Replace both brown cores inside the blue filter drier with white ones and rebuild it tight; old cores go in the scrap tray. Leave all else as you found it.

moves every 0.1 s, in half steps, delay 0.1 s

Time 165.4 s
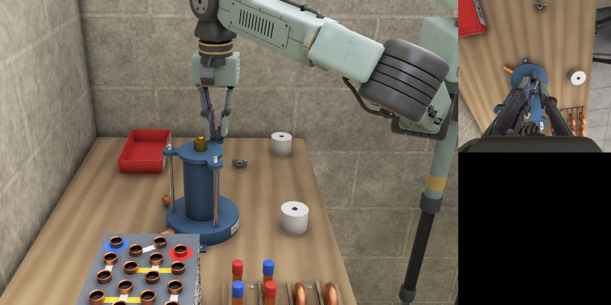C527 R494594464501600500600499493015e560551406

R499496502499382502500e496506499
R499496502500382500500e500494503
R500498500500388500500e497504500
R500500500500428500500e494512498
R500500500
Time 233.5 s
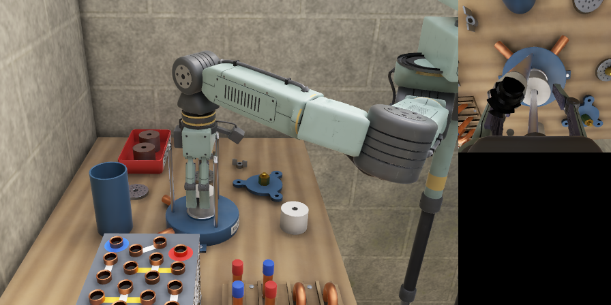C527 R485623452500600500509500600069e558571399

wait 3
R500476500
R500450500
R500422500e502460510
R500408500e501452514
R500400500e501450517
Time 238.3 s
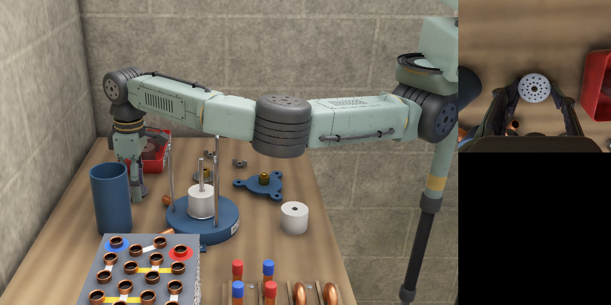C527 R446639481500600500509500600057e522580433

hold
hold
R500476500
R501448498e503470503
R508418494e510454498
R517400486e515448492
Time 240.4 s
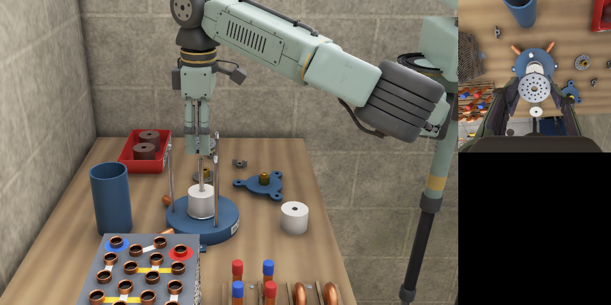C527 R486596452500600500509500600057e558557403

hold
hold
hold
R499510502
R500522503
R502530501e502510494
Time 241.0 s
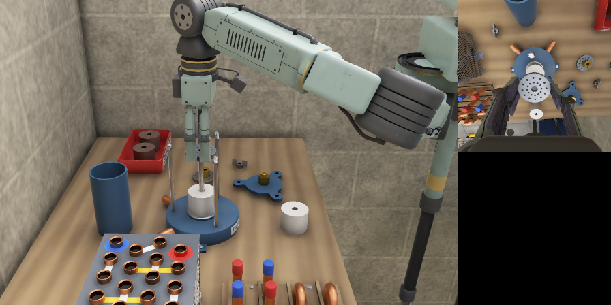C527 R486599451500600500509500600057e558560402

R500536500e504512493
R500548500e502520491
R500560500e501528490
R500562500e501530490
R500552500e502526491
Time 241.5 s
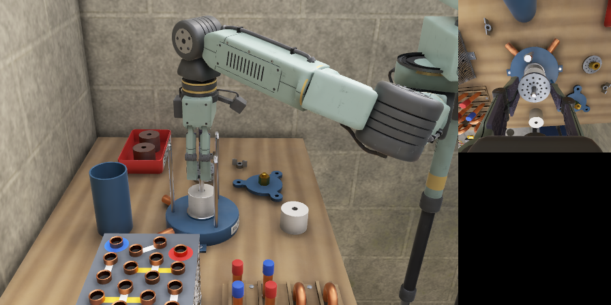C527 R486610452500600500509500600057e559564400

R500542500e500522494
R500530500e501514496
R500516500
hold
hold
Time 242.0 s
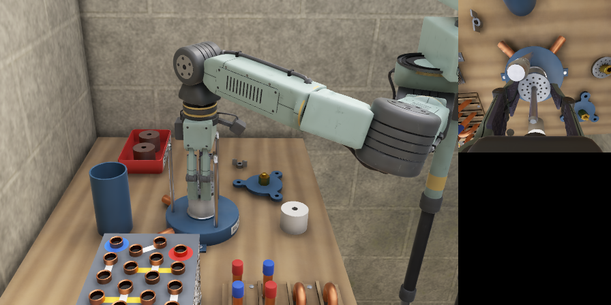C527 R486619452500600500509500600057e558569399

R500502500500500500515
hold
hold
hold
hold
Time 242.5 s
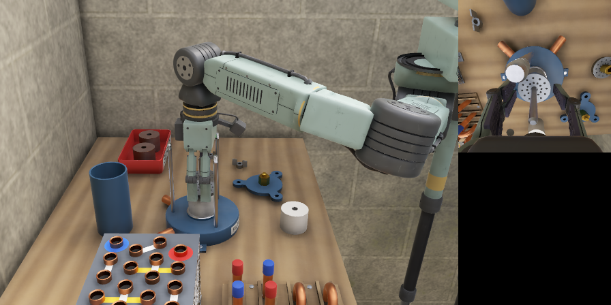C527 R486620452500600500509500600072e559569399

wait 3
R500478500
R500454500
R500426500
R500412500e501456514
R500404500e500450518
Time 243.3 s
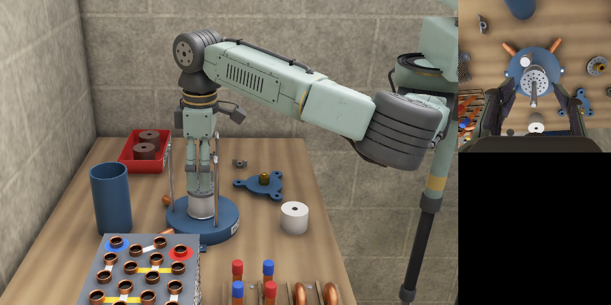C527 R486611452500600500509500600072e558566400

R502404501e499450520
R507412501e501458517
R517424499e509464511
R542452497e528478495
R566480496e549492479
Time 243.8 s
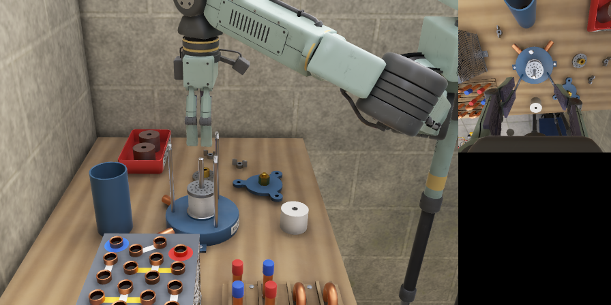C527 R488588452500600500509500600072e559554404

R593508495e569508465
R610526494501500498500e583520458
R610552494e586534458
R602578495e582546459
R585596496e568556466
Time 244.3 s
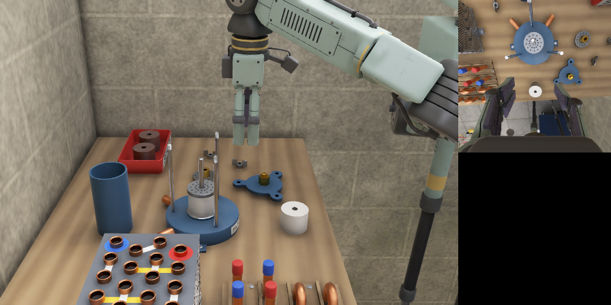C527 R511590450499600500509500600072e577557396

R576606497e564560471
R565602498e558560475
R557590498e552552482
R543568499
R530548499
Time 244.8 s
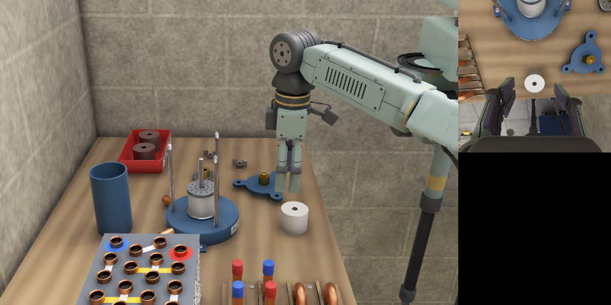C527 R529615450500600500509500600072e594571388

R516524500
R506508500
hold
hold
R498516499
R498532499
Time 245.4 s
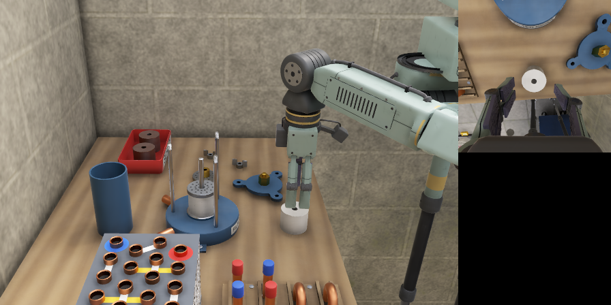C527 R533622449500600500509500600072e598575387

R498540499
R501538498
R501532498
R500524500
R499514502
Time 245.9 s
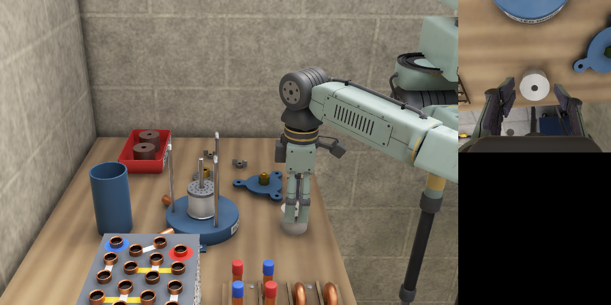C527 R533630449500600500509500600072e598580387

hold
R500500500
R501500498500500500478
hold
R500500500
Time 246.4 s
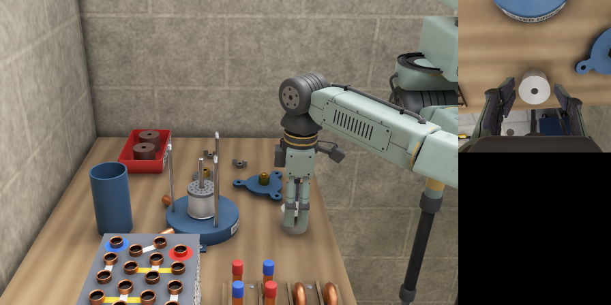C527 R533632449500600500509500600071e598581387

hold
hold
hold
R500500500500500500494
hold
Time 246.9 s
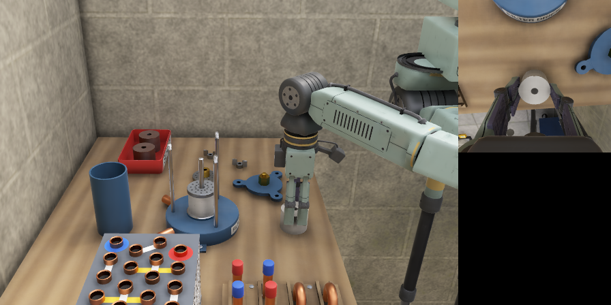C527 R533632449500600500509500600054e598581387

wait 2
R498476499e500480503
R494450500
R477424502
R459410502
R438398502e440440518
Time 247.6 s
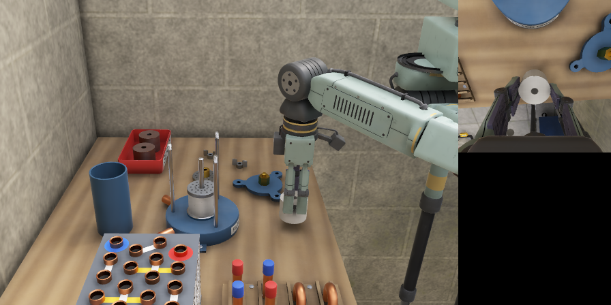C527 R532623449500600500509500600054e596576387

R424394503e432434524
R417394505e427434530
R414400506e426442534
R401412505e419450539
R394432504e416460544
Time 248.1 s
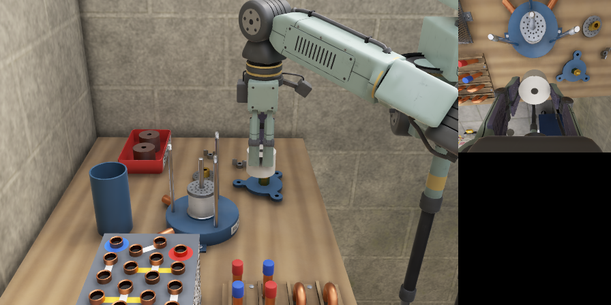C527 R513597450501600500509499600054e579560394

R394464504e420476542
R402490504e428490539
R428512504e450502525
R455520501
R480516499
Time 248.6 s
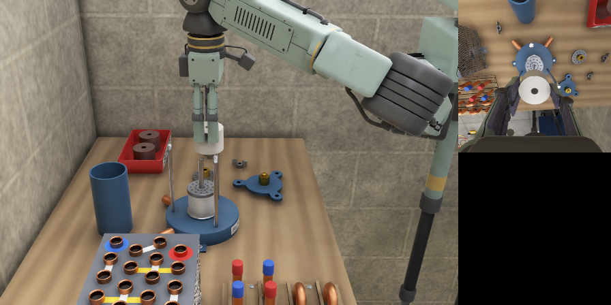C527 R489588452501600501509499600054e560555404

R494508498
R500502500
hold
R500502500
R500510500
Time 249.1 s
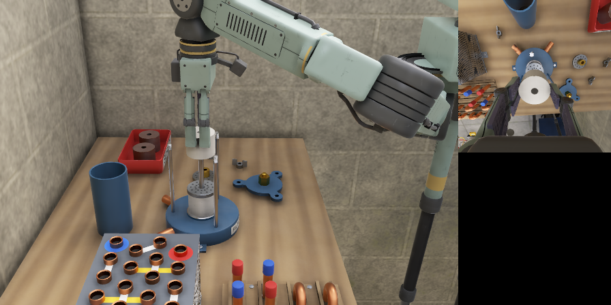C527 R486591452500600500509500600054e558556404

R500520500
R500528500
R500532500
R501542498
R501552498e503520490
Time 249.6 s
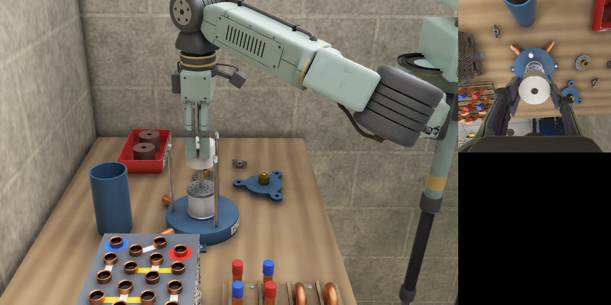C527 R486597452500600500509500600054e558559403

R500554500e503520490
R500548500e502520491
R500536500
R500526500
R500514500
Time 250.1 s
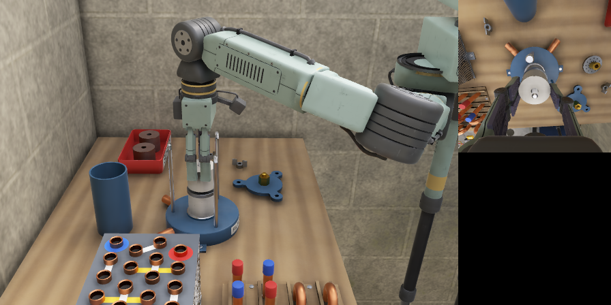C527 R486609451500600500509500600054e559564400

hold
R500502500
hold
R500500500
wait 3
R500500500500500500515
hold
hold
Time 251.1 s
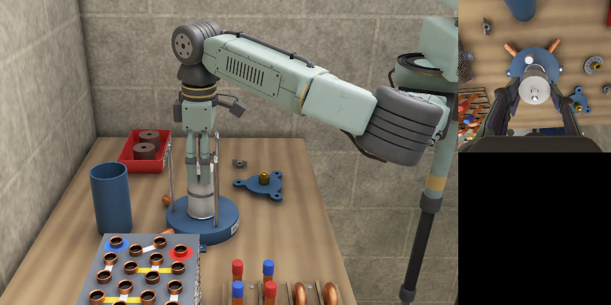C527 R486610451500600500509500600054e559565400

hold
hold
hold
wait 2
R500476500
R500450500
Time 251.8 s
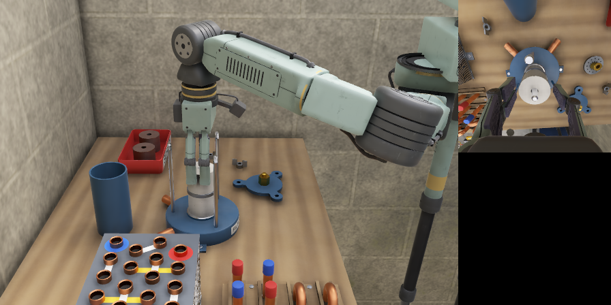C527 R486610451500600500509500600069e559565400

R500424503
R499414510500500500507e495454522
R498426533e484454528
R499450560e473464532
R498480592e458474540
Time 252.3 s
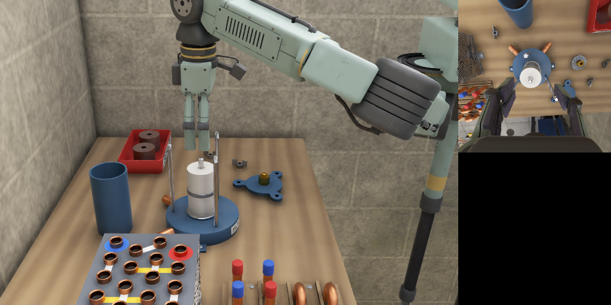C527 R486592456500600500509500600075e557557404

R497504615e446482548
R497536624e440496549
R498564614e442512543
R498594595e446530533
R498610577e454540524
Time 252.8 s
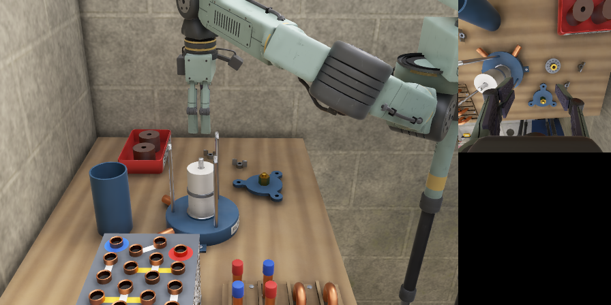C527 R485599484500600500509500600076e544554416

R498616564e458546519
R499608557e462544520
R499584544e470534517
R501558530
R500530516
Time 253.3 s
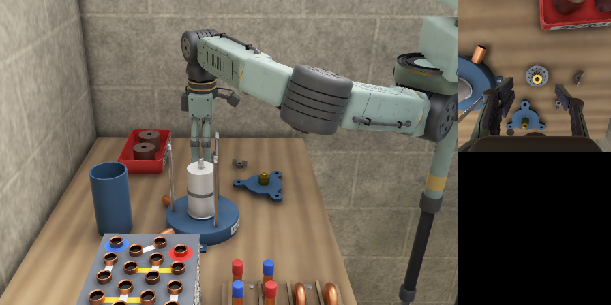C527 R485624498500600500509500600076e533564422

hold
hold
hold
hold
R500518497
R500536497
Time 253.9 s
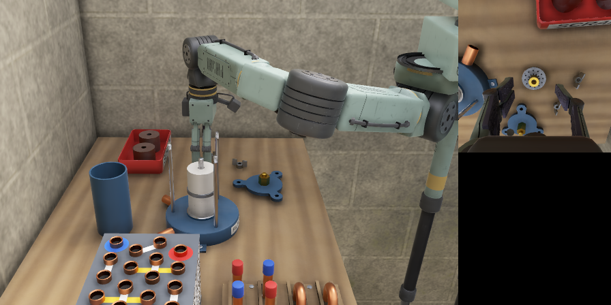C527 R485627500500600500509500600076e532565422

R501548498
R500548500
R500542500e496512502
R500532500e498510499
R500516500e499502502
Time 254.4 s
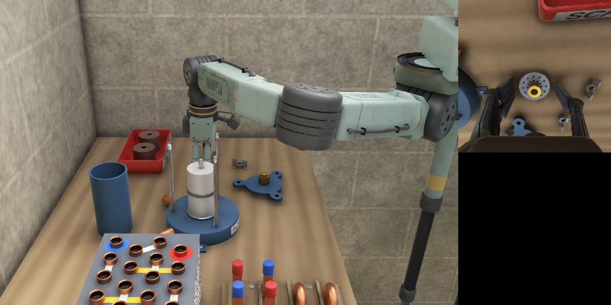C527 R485638499500600500509500600076e531571422

Re500502500
hold
R501498498500500500470
hold
hold
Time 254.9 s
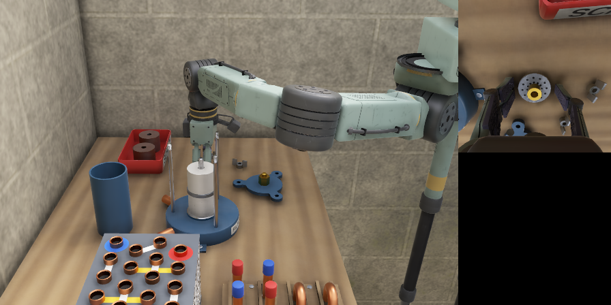C527 R485639499500600500509500600072e531571422

hold
hold
hold
hold
hold
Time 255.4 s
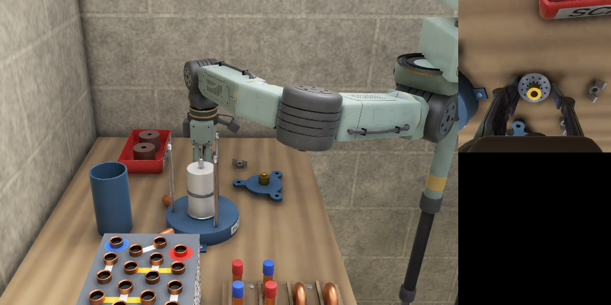C527 R485639499500600500509500600057e531571422

hold
hold
R500478500
R500454497
R499422489
R499404476e522454493
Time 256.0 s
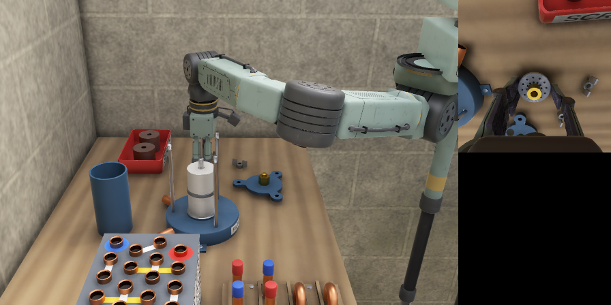C527 R485633499500600500509500600057e531569421

R500388463e530450486
R502384454e534452484
R501382449e536452486
R500382445e539450488
R500394432
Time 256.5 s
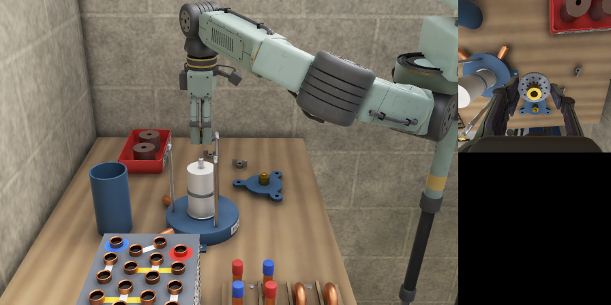C527 R485604488500600501509499600057e539558418

R502410415
R503442395e550490463
R503468382e555500457
R504494390e549512458
R502508405e541518464
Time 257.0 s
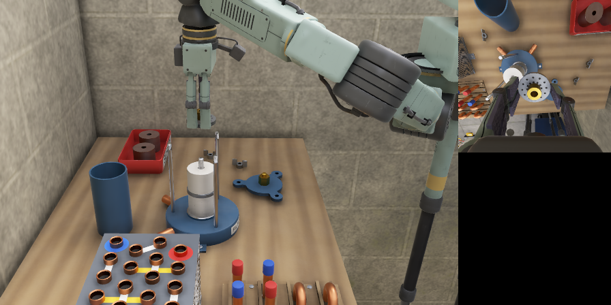C527 R486588464500600501509499600057e552552410

R501526438
R500540463
R500546484
R500542494
R500526500
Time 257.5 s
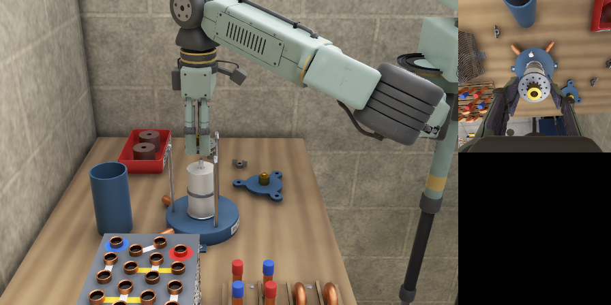C527 R486596451500600500509500600057e558558403

R500508500
hold
hold
R500510503
R500520503
R502528501e500506497
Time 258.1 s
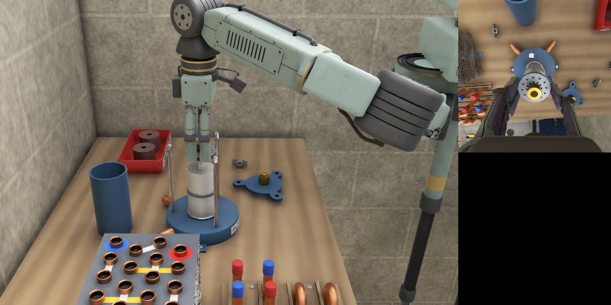C527 R486598452500600500509500600057e558560402

R500526500
R500526500
R500526500
R500516500
hold
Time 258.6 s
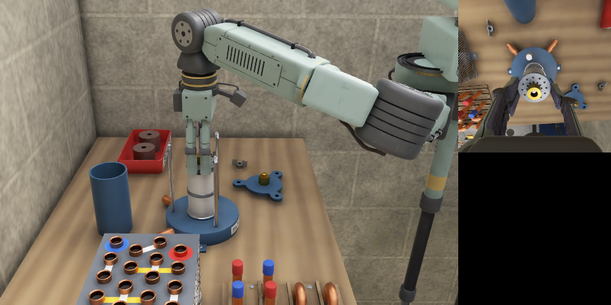C527 R486606452500600500509500600057e558563401

R500502500
hold
R500500500
hold
hold
hold
R500500500500500500515
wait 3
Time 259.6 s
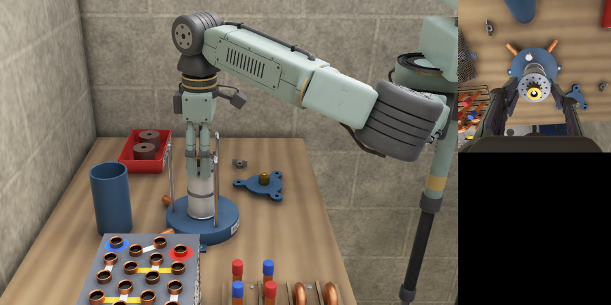C527 R486606452500600500509500600065e558564401

hold
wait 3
R500476500
R498450499
R490432499
R476434498500500500515e482466524
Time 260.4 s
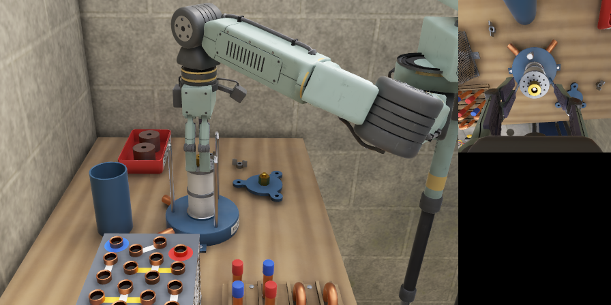C527 R486601452500600500509500600072e558562402

R446460496e464476533
R416490494e444492541
R384516491e422510555
R370526489e412516567
R368528488e411518577
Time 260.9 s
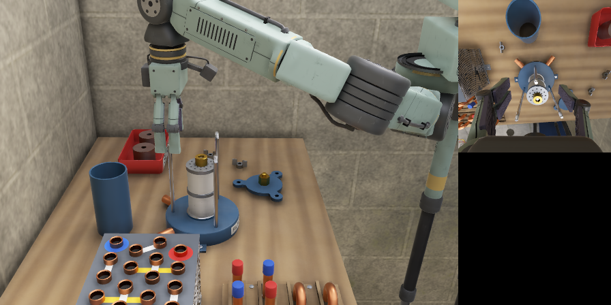C527 R470593450501600501509499600087e547558411

R376526489e415518585
R401522492e432516576
R434516494e455512556
R464508496
hold
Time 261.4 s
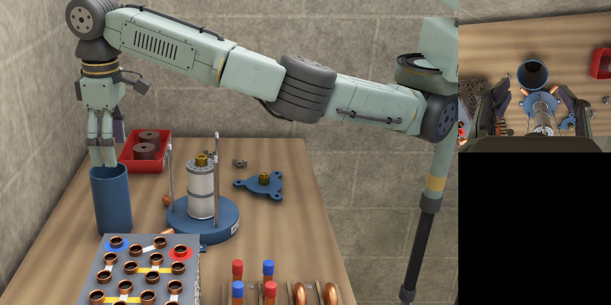C527 R443598448501600501509499600087e527562431

hold
hold
R498524499
R498550499
R500570497
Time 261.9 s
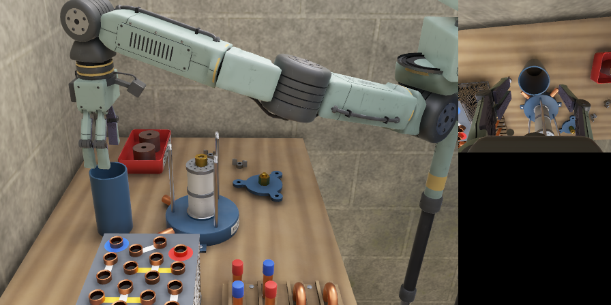C527 R441600448500600500509500600087e527563431

R500574500e504534477
R500560500e504524483
R500544500
R500520500
hold
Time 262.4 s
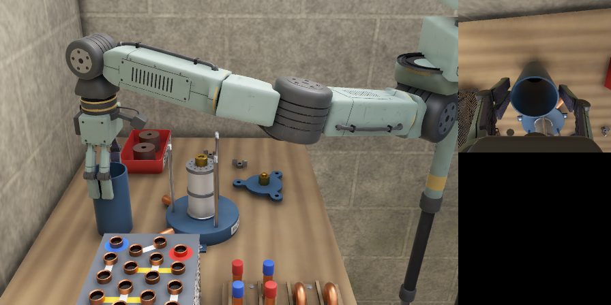C527 R441616448500600500509500600087e527570426

hold
R500500500500500500473
R500500500
hold
hold
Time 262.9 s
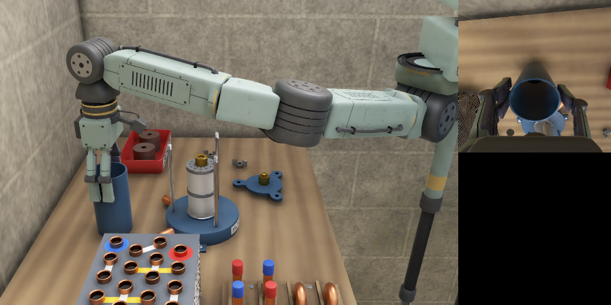C527 R441617448500600500509500600079e527571426

hold
hold
hold
hold
hold
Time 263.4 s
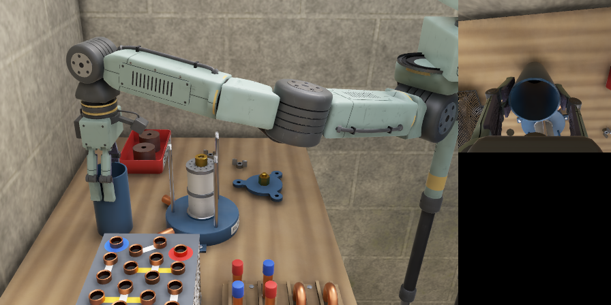C527 R441617448500600500509500600071e527571426

hold
R500476500
R501450498
R504416501
R513394503e503448521
R523378504e510438519
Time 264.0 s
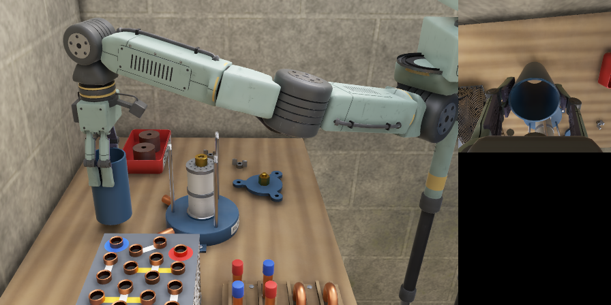C527 R442606448500600500509500600071e527567428

R531370503e516434519
R537366503e516434521
R541370504e520436522
R559386505e531444500
R579406506e552450473
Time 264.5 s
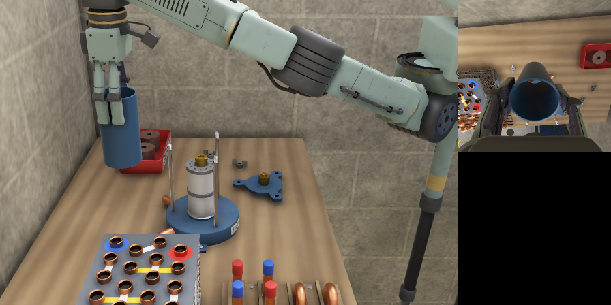C527 R450574449500600500509500600071e531551433

R604438507e576462438
R618468509e586476423
R621490509e587490422
R606502508e574498437
R576520507e553508453
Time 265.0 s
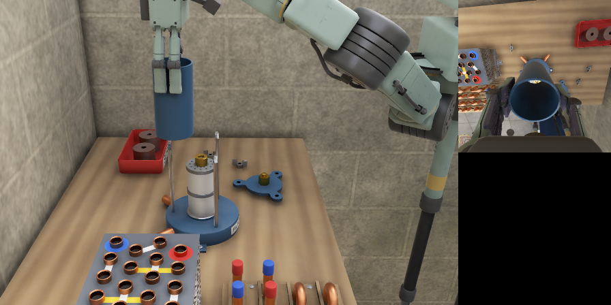C527 R477564451499600500509500600071e549543418

R546534505e533516465
R523544501e516522475
R508542499e508520481
R502524501e502512491
Re501502498
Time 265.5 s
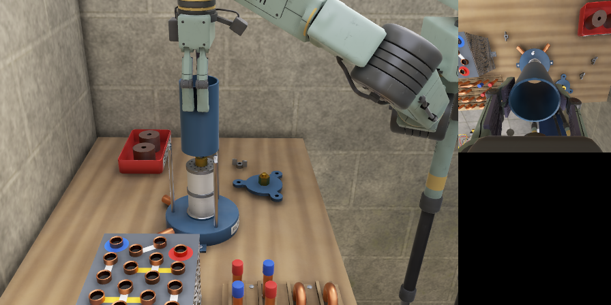C527 R486573451500600500509500600071e558547409

hold
hold
R501508498
R501520498
R501530498
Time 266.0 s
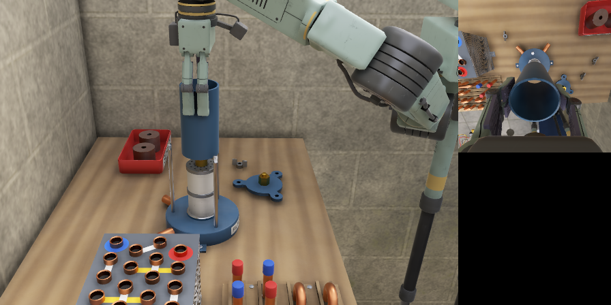C527 R486575452500600500509500600071e558548409

R501530498
R500532500
R502534501e503514490
R502546501e505518488
R501558498e504524485
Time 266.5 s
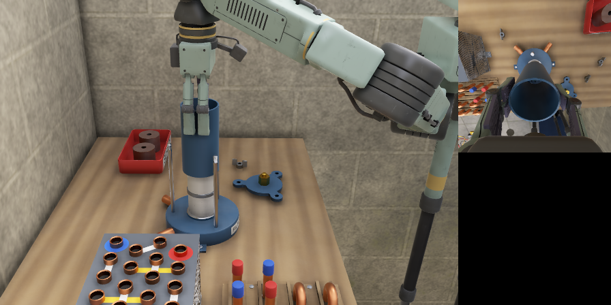C527 R486585451500600500509500600071e558552406

R500570500e501534483
R500576500e501536483
R502568501e502532486
R503558500e502528488
R502544501e498520493
